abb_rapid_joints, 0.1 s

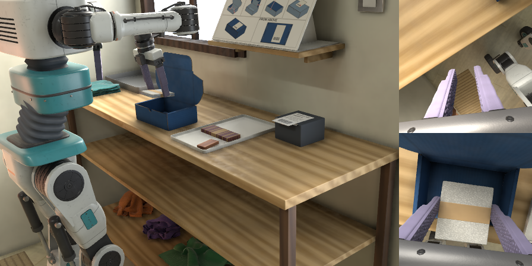R joints 89 18 -96 105 75 -84 90, 441 -21 926, 21 0 -98, -3 -100 -1, 89. L joints 72 61 -67 128 88 -102 35, 347 246 966, -3 0 -100, -50 -87 1, 32. Torso joints 391. Base. Camera -541 -1432 1350, 60 73 -33, 75 -65 -6
T_ROB_R: MoveAbsJ [89.0,18.2,-95.7,105.0,75.2,-83.7,90.1], vmax, fine, tool0;
T_ROB_R: g_MoveTo 89.2;
T_ROB_L: MoveAbsJ [71.6,60.9,-67.1,127.8,88.4,-101.5,35.2], vmax, fine, tool0;
T_ROB_L: g_MoveTo 31.9;
Set_torso [391.5];
Set_base [0.0,0.0,0.0];

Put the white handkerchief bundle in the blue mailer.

T_ROB_R: MoveAbsJ [88.5,18.0,-96.1,103.8,74.8,-83.1,89.1], vmax, fine, tool0;
T_ROB_R: g_MoveTo 85.7;
T_ROB_L: MoveAbsJ [71.5,60.9,-67.1,127.7,88.4,-101.5,35.2], vmax, fine, tool0;
Set_base [0.0,-0.1,0.0];
